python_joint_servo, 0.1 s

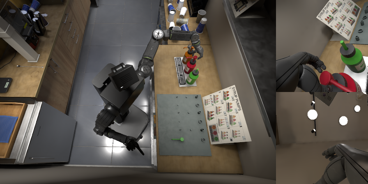R joints -20 14 -2 137 28 50 -29, 352 -244 372, 80 -18 57, -57 3 82, 81, tips 13 -10 103, 18 89 104, 3 90 105, -11 90 102, -24 88 86. L joints 65 112 -72 77 120 -58 -35, 310 683 237, -4 -2 -100, -100 -8 4, 38, tips 12 -13 105, 21 -63 105, 7 -64 106, -8 -35 48, -18 -34 43. Torso joints 773. Base. Camera 381 -273 1275, -25 33 -91, 81 58 -1
right.servo_j([-0.354, 0.244, -0.035, 2.397, 0.492, 0.874, -0.511])
right.gripper.move(0.081)
right.move_thumb(0.013, -0.010, 0.103)
right.move_index(0.018, 0.089, 0.104)
right.move_middle(0.003, 0.090, 0.105)
right.move_ring(-0.011, 0.090, 0.102)
right.move_little(-0.024, 0.088, 0.086)
left.servo_j([1.141, 1.955, -1.257, 1.349, 2.087, -1.011, -0.605])
left.gripper.move(0.038)
left.move_thumb(0.012, -0.013, 0.105)
left.move_index(0.021, -0.063, 0.105)
left.move_middle(0.007, -0.064, 0.106)
left.move_ring(-0.008, -0.035, 0.048)
left.move_little(-0.018, -0.034, 0.043)
torso.move(0.773)
base.move(0.000, 0.000, 0.000)

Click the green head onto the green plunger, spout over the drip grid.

left.servo_j([1.132, 1.961, -1.205, 1.353, 2.070, -1.049, -0.581])
left.gripper.move(0.055)
left.move_thumb(0.012, -0.005, 0.105)
left.move_index(0.020, -0.072, 0.105)
left.move_middle(0.006, -0.072, 0.105)
left.move_ring(-0.008, -0.034, 0.053)
left.move_little(-0.018, -0.033, 0.047)
